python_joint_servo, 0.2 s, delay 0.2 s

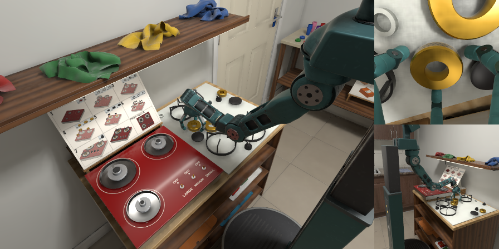R joints -3 31 74 -34 -83 -123, 587 -40 25, 0 0 -100, -55 84 -1, 87, tips 0 -51 152, 45 26 152, -45 26 152. Torso joints 662. Base. Camera -42 585 834, 55 -50 -67, -71 -70 -6
arm.servo_j([-0.044, 0.541, 1.290, -0.594, -1.447, -2.149])
arm.gripper.move(0.087)
arm.move_thumb(0.000, -0.051, 0.152)
arm.move_index(0.045, 0.026, 0.152)
arm.move_middle(-0.045, 0.026, 0.152)
torso.move(0.662)
base.move(0.000, 0.000, 0.000)

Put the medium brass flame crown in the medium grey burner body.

arm.servo_j([-0.044, 0.540, 1.288, -0.595, -1.443, -2.145])
arm.gripper.move(0.074)
arm.move_thumb(0.000, -0.043, 0.152)
arm.move_index(0.037, 0.021, 0.152)
arm.move_middle(-0.037, 0.021, 0.152)
